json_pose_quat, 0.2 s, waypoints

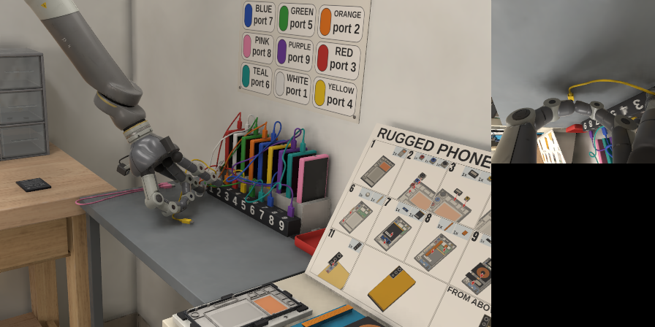R 597 -81 28, 13 -53 -84, 99 10 9, 0, tips 0 -9 158, 30 124 157, 0 11 161, -30 121 160. Base. Camera -263 -810 473, 80 53 -29, 56 -83 4
{"arm": {"position": [0.597, -0.081, 0.028], "rotation": [0.238, 0.651, 0.704, -0.155], "gripper": 0.000, "thumb": [0.000, -0.009, 0.158], "index": [0.030, 0.124, 0.157], "middle": [0.000, 0.011, 0.161], "ring": [-0.030, 0.121, 0.160]}, "base": [0.000, 0.000, 0.000]}

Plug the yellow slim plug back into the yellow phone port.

{"arm": {"position": [0.597, -0.081, 0.032], "rotation": [0.237, 0.652, 0.703, -0.156], "thumb": [0.000, -0.007, 0.158], "index": [0.030, 0.125, 0.157], "middle": [0.000, 0.008, 0.159], "ring": [-0.030, 0.125, 0.157]}}
